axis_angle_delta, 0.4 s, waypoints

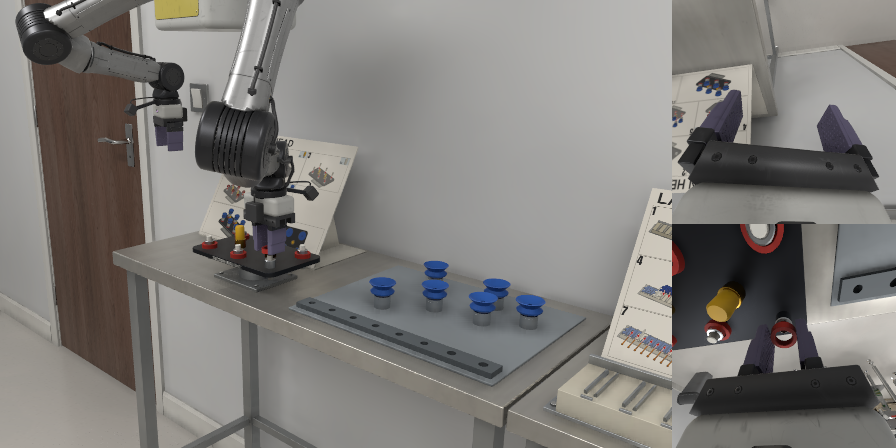R 49 -94 101, 0 0 -100, 30 -95 0, 29. L 24 475 231, 0 0 -100, 0 100 0, 94. Base. Camera -477 -1253 489, 49 83 -26, 86 -50 1

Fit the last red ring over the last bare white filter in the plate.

right position: 0.0 0.0 -0.9; gripper: 2.8
left position: 0.0 0.0 0.0
base: 0.0 0.0 0.0
